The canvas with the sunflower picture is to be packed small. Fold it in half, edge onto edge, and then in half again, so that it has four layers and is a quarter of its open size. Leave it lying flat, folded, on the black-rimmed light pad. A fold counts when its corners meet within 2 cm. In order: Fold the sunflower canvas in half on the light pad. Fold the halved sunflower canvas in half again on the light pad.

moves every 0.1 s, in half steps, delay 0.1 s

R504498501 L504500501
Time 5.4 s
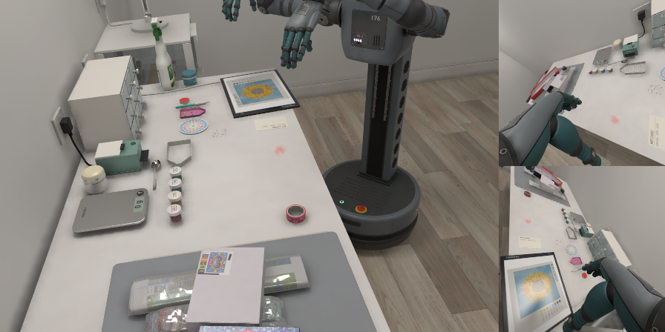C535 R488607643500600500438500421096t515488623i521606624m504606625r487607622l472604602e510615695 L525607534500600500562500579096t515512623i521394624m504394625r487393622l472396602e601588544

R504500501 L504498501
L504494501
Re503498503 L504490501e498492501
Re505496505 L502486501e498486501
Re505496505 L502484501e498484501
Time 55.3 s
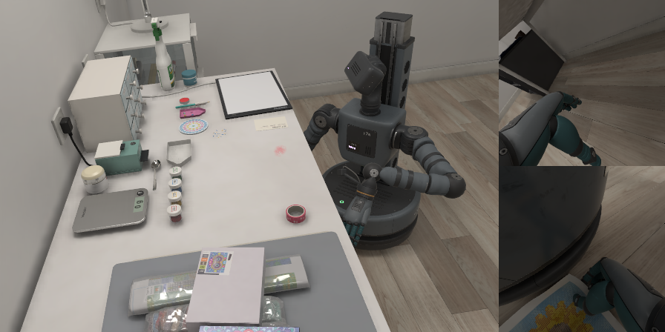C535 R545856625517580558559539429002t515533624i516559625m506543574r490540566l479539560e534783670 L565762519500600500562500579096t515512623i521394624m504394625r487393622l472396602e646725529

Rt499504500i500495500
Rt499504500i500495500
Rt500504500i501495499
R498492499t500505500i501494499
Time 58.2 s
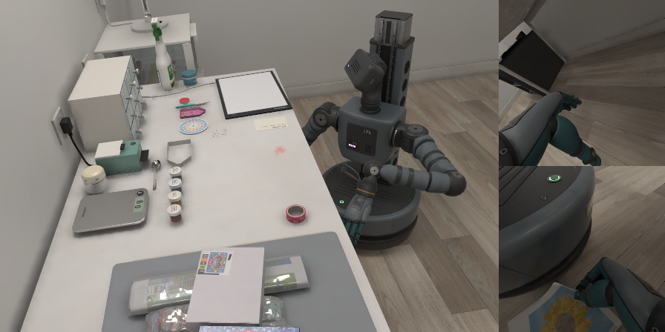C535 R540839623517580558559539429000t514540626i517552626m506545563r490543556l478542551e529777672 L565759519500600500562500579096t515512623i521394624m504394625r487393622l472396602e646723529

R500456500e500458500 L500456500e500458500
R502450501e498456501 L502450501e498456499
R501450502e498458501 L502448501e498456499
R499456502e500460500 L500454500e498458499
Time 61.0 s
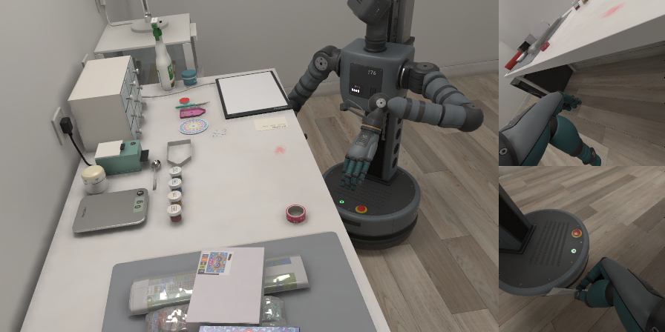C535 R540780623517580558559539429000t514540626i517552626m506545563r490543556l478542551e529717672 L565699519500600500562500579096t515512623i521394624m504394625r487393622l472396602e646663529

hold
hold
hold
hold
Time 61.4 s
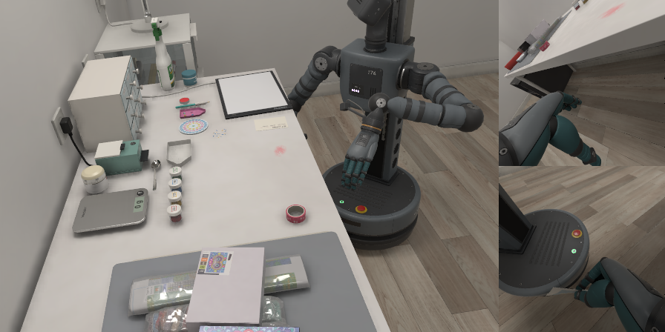C535 R540780623517580558559539429000t514540626i517552626m506545563r490543556l478542551e529717672 L565699519500600500562500579096t515512623i521394624m504394625r487393622l472396602e646663529

hold
R501500502500502500500
R503502505499506502500
R504502507498512501500
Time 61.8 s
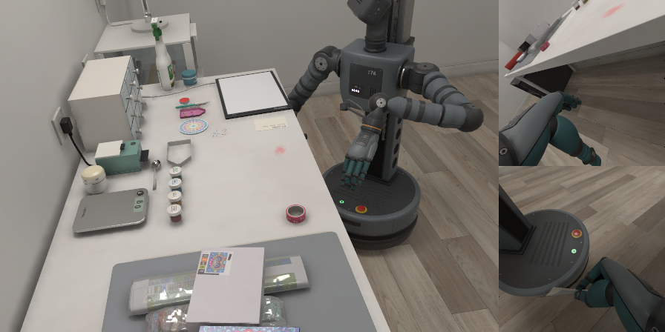C535 R540780623518579558559539429000t514540626i517552626m506545563r490543556l478542551e530717672 L565699519500600500562500579096t515512623i521394624m504394625r487393622l472396602e646663529

R506504510497518503500
R507506512497522503500
R509506513496528505500
R511506513498534506500e511484543
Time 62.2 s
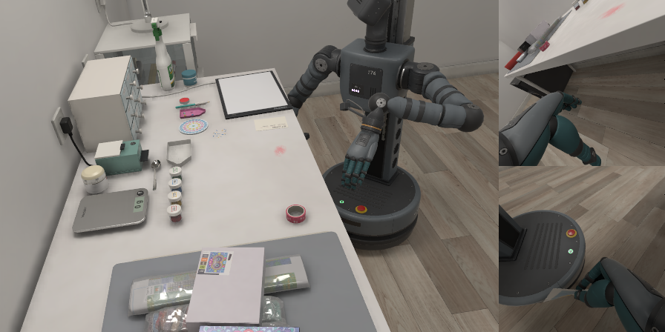C535 R541781625524581553546538420000t514540626i517552626m506545563r490543556l478542551e532716677 L565699519500600500562500579096t515512623i521394624m504394625r487393622l472396602e646663529

R512508516498540508500e510478546
R513508514497548510500e513474551
R513506512497552510500e513470551
R512504508500552508500e510470544
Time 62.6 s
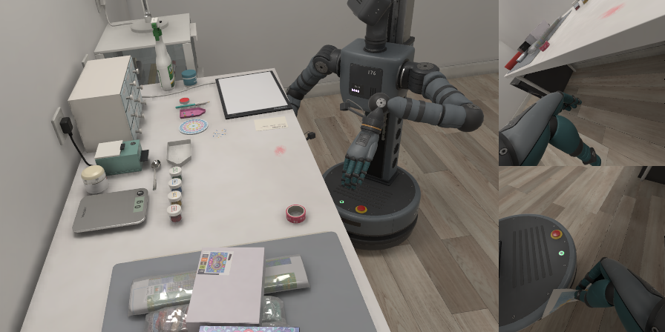C535 R544783628535584542515539409000t514540625i517551626m506545563r490543556l478542551e534711688 L565699519500600500562500579096t515512623i521394624m504394625r487393622l472396602e646663529

R509502505500552508500e507474535
R510500503500550508500e507476529
R508498500502546509500e506482522
R507496498502544507500e508488517
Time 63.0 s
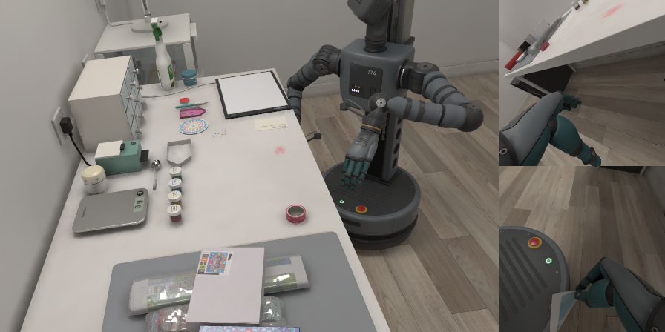C535 R547783628543586526477539411000t514540625i517551626m506545563r490543556l478542551e536705697 L565699519500600500562500579096t515512623i521394624m504394625r487393622l472396602e646663529

R505496495503542505500e511492513
R505494495503542505500e514496510
R506492493503542505500e514500508
R506490493505542505500e515504504
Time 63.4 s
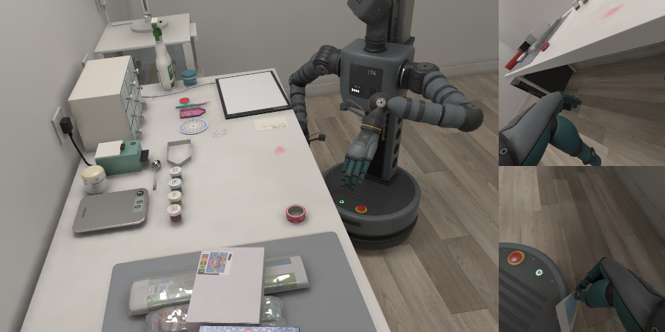C535 R548782627545588513448538423000t514540625i517551626m506545563r490543556l478542551e539703700 L565699519500600500562500579096t515512623i521394624m504394625r487393622l472396602e646663529

R505488491505540505500e515506500
R503486488505540505500e511508497
R501484490505542504500e510512494
R499482487505542504500e510514493
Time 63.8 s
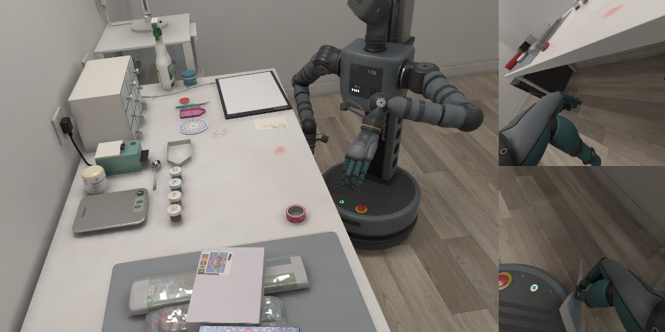C535 R549780624544590503426538445000t514540625i517551626m506545563r490543556l478542551e542704701 L565699519500600500562500579096t515512623i521394624m504394625r487393622l472396602e646663529

R501480488505540504500e508518488
R501478488505536504500e506518485
R501480490506530502500e506518485
R500484492504524501500e506514485
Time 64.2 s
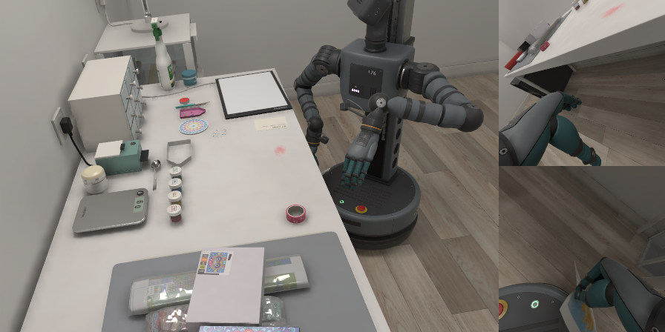C535 R549775621541591493412538470000t514540625i517551626m506545563r490543556l478542551e544707698 L565699519500600500562500579096t515512623i521394624m504394625r487393622l472396602e646663529

R500488494502518501500e503512488
R499490496502512501500e502508492
R500494500502506501500e502506494
R500498500
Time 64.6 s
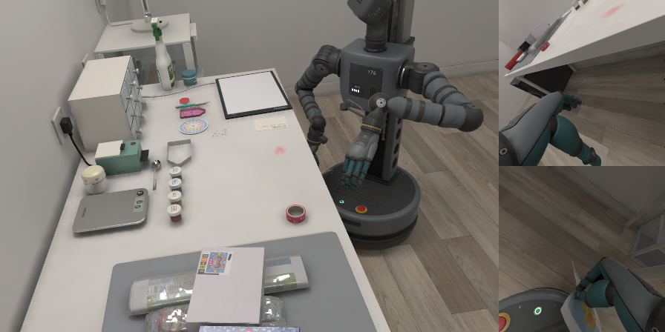C535 R548773620540591490409538482000t514540626i517551626m506545563r490543556l478542551e545710696 L565699519500600500562500579096t515512623i521394624m504394625r487393622l472396602e646663529

hold
hold
hold
hold
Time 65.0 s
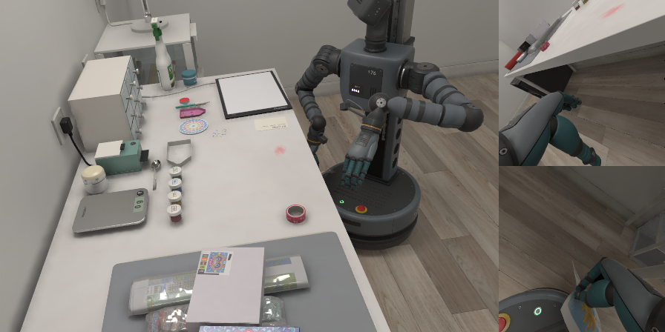C535 R548773620540591490409538482000t514540626i517551626m506545563r490543556l478542551e545710696 L565699519500600500562500579096t515512623i521394624m504394625r487393622l472396602e646663529

hold
hold
hold
hold
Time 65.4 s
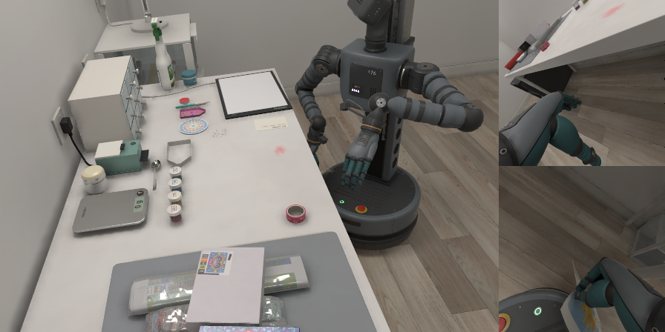C535 R548773620540591490409538482000t514540626i517551626m506545563r490543556l478542551e545710696 L565699519500600500562500579096t515512623i521394624m504394625r487393622l472396602e646663529

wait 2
R502498501 L499496502
R502492501e500492500 L499492502e498494499
R500486500e500484500 L500486500e500486500
R499480502e500478500 L502480501e500480500
R500474500e500474500 L502474501e500474500
